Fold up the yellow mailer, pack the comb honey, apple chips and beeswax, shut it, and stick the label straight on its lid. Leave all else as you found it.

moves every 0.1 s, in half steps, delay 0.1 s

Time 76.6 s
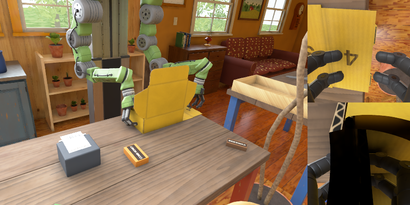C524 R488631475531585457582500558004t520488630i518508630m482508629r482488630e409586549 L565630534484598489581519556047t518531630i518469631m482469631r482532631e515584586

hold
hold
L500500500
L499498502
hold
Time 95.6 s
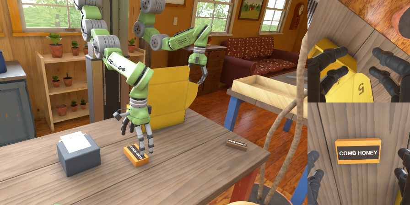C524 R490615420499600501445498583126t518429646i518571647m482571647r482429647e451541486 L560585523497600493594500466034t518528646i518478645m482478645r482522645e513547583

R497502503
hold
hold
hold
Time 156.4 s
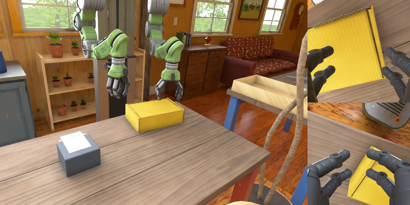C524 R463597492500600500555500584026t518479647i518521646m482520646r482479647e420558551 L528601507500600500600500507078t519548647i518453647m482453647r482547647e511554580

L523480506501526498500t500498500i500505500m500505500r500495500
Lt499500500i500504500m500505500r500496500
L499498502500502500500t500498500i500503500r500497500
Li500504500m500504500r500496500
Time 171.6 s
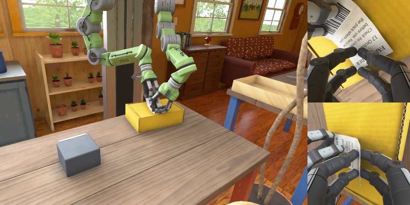C524 R506606503526581447464559573000t519492646i518508646m482508646r482492646e422571569 L511610483458590514584544469000t519506644i518490646m482490646r482506645e526542549

R497500503t500492500i500510500 Lt499513505r500511504
R497500503i500510500 Lt499514506r500512505
R497500505i500508500 Lt499515506
R494498507 Lt499516506r500513505
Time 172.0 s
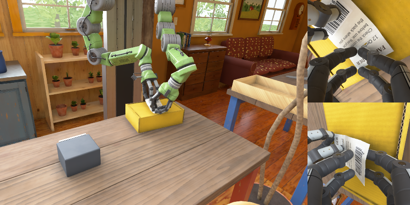C524 R506606504526581447464559572016t519484646i518516646m482515646r482485646e422571570 L511610483458589515584545469000t518506645i518490646m482490646r482507645e526542549

R494498509 Lt499517506r500514505
R494500509 Lt499518506r500515505
R492500508 Lt499519506
R491498510t500500501r500500501 Lr500516505
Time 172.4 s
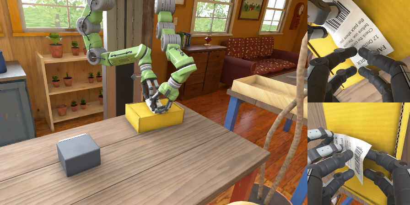C524 R506606504526581447464559572016t519484646i518516646m482515646r482484646e421571570 L511610483458589515584545469001t518507645i518490646m482490646r482507645e526542549

R493498511t500499501i500505501m500501501r500499501 Lt499520507r500517506
R490498516m500501500 Lt499520507
R486496521t500499500i500502500m500501500r500499500 Lt499521507r500517506
R488496522500500500500i500498500m500501500 Lr500517505
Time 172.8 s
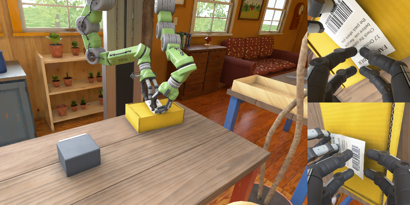C524 R504606507526581447464559573021t519484647i518520647m482516647r482484647e419570570 L511610483458590514584545469003t518509646i518490646m482490646r482509647e526542549

R488496524 Lt499520505
R492498516i500498500 L500520506
R497500505
Lr500516504
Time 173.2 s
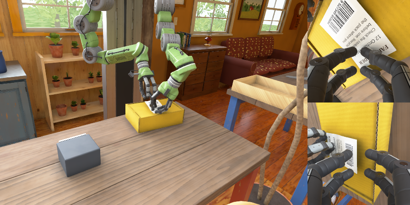C524 R501605512526581447464559572019t519483647i518518647m482517647r482483647e415570571 L510609483458590514584545469004t518510646i518490646m482490646r482510647e526542549

hold
hold
Lt499518505
hold
R503502497 Lr500516504
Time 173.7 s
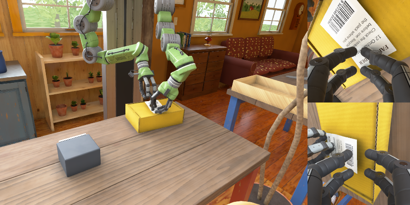C524 R501605512526581447464559573019t519483647i518518647m482517647r482483647e415570571 L510610483458589514584545469004t518510646i518490646m482490646r482511647e526542549

R503502495
R503502497
Lt500517505
hold
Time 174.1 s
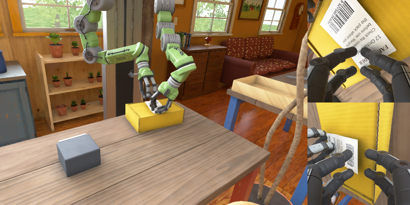C524 R502605511526581447464559573019t519483647i518518647m482517647r482483647e415570571 L510610483458589514584545469004t518510646i518490646m482490646r482510647e526542549

R498502501502500501500
R485506517505500503500
R473510532511500505500
R465514538513498505500
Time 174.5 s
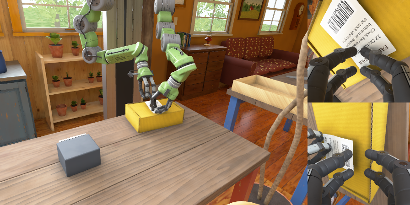C524 R499606514525583450463556574019t519483647i518518647m482517647r482483647e414569572 L510610483458589514584545469004t518510646i518490646m482490646r482510646e526542549

R468522535511498505500 L500518506
R481546526507500504500 L500514506
R493568513 L500508508t499516504r500516504
R500572500 L498506514
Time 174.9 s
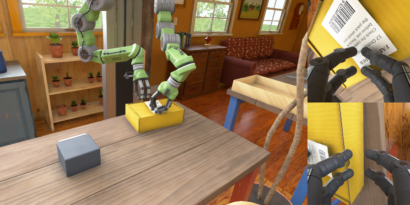C524 R493614521522587455461550577019t519483647i518518647m482517647r482483647e408568573 L510609483458589514584545469006t518512647i518490646m482490646r482512647e526542549

R503562495 L496506524t500513503
R506534493 L487510540t500503501i500502499m500502499r500502500
R505508495 L479512555t501490497i500509496m500509496r500487495
Rr500496501 L476512560t501483494i500516493m500516493r500477491
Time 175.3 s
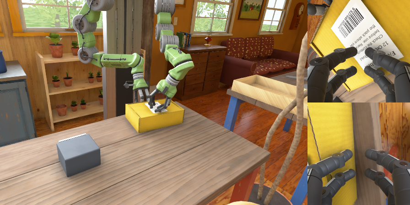C524 R494625520522587456461550578019t519483647i518518647m482517647r482487646e407570574 L507609489458590514584544469004t518513646i518492645m482492645r482515647e524546557

Rr500494501 L475508555t501486494i500516492m500516492r500477490
L477502550t500490495m500512494r500484493
Rr500495501 L478500544t500503502i500493503m500493503r500504502
L483500533r500504502
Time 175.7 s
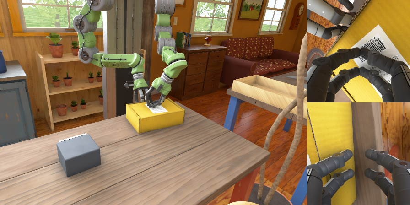C524 R494624519522587456461550578019t519483647i518518647m482517647r482484646e408570574 L503610499458590515584544469000t518507645i518496643m482496643r482507645e522550566

R498496506r500496501 L491498520
R491484518 L497488510
R481468524r500499500 L507472506t500504500i500496500m500496500r500504500
R469452508r500502500 L536448512t500507500i500493500m500494500r500506500
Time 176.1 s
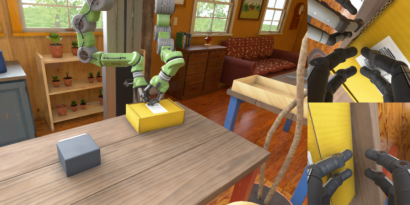C524 R493622522522587456461550577019t519483647i518518647m482517647r482480647e407569573 L501608503458589515584545469005t518510647i518490646m482489646r482510646e521551570

R459438491 L567434522t500503500i500497500m500497500r500503500
R456432480 L587440531t500506500i500493501m500493501r500507501
R459436477t500497500i500503500m500503500r500498500 L594454537t500503500i500496500m500496500r500504500
R464446478t500491500i500508500m500509500r500492500e499494518 L585466533t500508500i500491500m500491500r500509500e526462511
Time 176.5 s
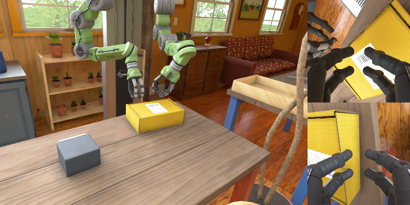C524 R484608519523587456461550578019t519483647i518518647m482517647r482482647e401565578 L516596507458589514584545469018t518517647i518483646m482483647r482517647e525544573

R471458484t500486500i500513500m500514500r500487500e503504511 L564476525t500512500i500488500m500488500r500512500e521460508
R484478492t500484500i500517500m500517500r500483500 L533486515t500516500i500484500m500484500r500516500
R495494497t500483500i500518500m500518500r500482500 Lt500517500i500482500m500482500r500518500
Rt500483500i500518500m500518500r500482500 Lt500517500i500482500m500482500r500518500
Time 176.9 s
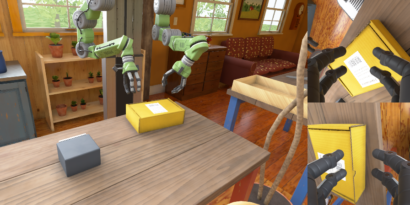C524 R479601516523587456461550578056t519464647i518535647m482535647r482465647e401565583 L527591512457589515584545469052t518535647i518467647m482466647r482533647e529537575

Lt500513500i500486500m500486500r500514500
Rr500493499e493484502 L499500502
Re493484502
hold
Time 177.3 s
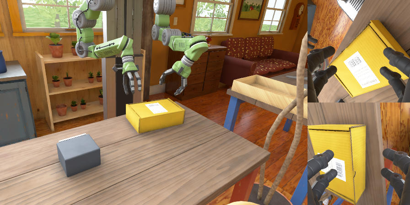C524 R479601516522587456461550578079t519452647i518547647m482547647r482453647e401564583 L527591512458589515584545469078t518547647i518454647m482453647r482546647e529537575

hold
hold
hold
hold
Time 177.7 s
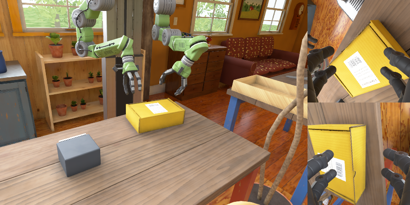C524 R479601516522587456461550578079t519452647i518547647m482547647r482452646e401563583 L527592512458589515584545469079t518548647i518453647m482453647r482547647e529538575

hold
hold
hold
hold
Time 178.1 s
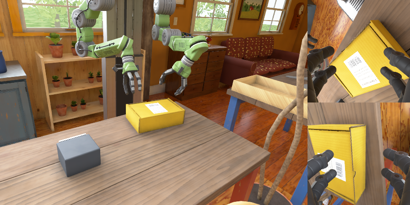C524 R479601516522587456461550578079t519452647i518547647m482547647r482452646e401563583 L527591512458589515584545469079t518548647i518453647m482453647r482547647e529538575

done
